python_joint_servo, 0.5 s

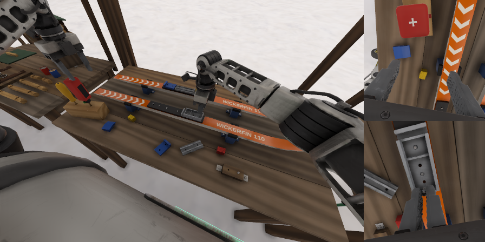R joints 75 -11 -79 53 -110 92 -30, 483 97 129, 0 0 -100, 100 2 0, 8. L joints 60 82 -43 73 -98 106 74, 374 587 257, 0 -2 -100, 100 -8 0, 68. Torso joints 472. Base. Head 23 52. Camera 110 29 518, 57 24 -78, 39 -92 0
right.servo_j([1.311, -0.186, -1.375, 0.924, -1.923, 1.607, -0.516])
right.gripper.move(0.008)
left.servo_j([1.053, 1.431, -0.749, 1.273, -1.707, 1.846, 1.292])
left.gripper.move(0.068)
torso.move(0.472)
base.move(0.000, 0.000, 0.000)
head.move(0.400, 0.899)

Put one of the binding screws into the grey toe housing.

right.gripper.move(0.000)
left.servo_j([1.121, 1.393, -0.730, 1.059, -1.843, 1.880, 1.438])
